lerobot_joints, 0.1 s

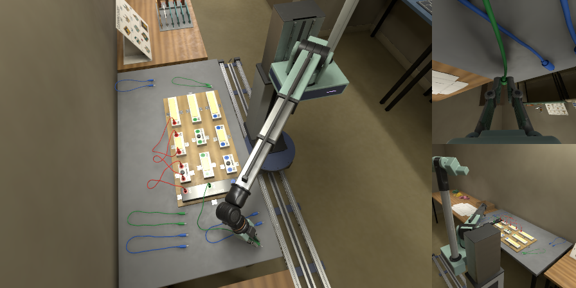R joints 43 82 193 192 38 -83 83, 760 -464 41, 41 45 -79, -75 66 -2, 12. Torso joints 705. Base. Camera 881 -663 1096, -50 12 -86, 22 98 0
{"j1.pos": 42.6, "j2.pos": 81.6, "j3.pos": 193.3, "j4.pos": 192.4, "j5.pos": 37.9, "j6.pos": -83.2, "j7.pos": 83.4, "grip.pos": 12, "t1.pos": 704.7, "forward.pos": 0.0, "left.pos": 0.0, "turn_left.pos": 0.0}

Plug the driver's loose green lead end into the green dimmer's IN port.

{"j1.pos": 45.5, "j2.pos": 84.6, "j3.pos": 190.3, "j4.pos": 189.3, "j5.pos": 27.7, "j6.pos": -85.8, "j7.pos": 81.2, "grip.pos": 0, "t1.pos": 704.7, "forward.pos": 0.0, "left.pos": 0.0, "turn_left.pos": 0.0}
